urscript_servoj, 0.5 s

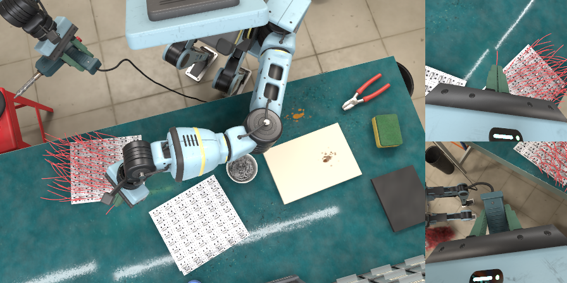R joints 146 60 -74 113 -54 82 -31, 486 -186 106, 0 58 -82, 100 1 0, 37. L joints 146 22 -85 70 79 -73 31, 772 111 78, 56 -17 -81, -32 -95 -2, 0. Torso joints 126. Camera 688 361 1050, -19 -11 -98, -50 86 0
servoj([2.5493, 1.0505, -1.2854, 1.9709, -0.9432, 1.4295, -0.5469]) # right
rq_move(169) # right
servoj([2.5518, 0.3906, -1.4855, 1.2192, 1.3742, -1.2655, 0.5356]) # left
rq_move(254) # left
set_torso([0.126])

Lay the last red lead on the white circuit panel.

servoj([2.5477, 1.0512, -1.2872, 1.9729, -0.9480, 1.4287, -0.5479]) # right
rq_move(191) # right
servoj([2.6222, 0.3588, -1.5706, 1.4412, 1.2392, -1.4490, 1.1271]) # left
rq_move(252) # left
set_torso([0.127])
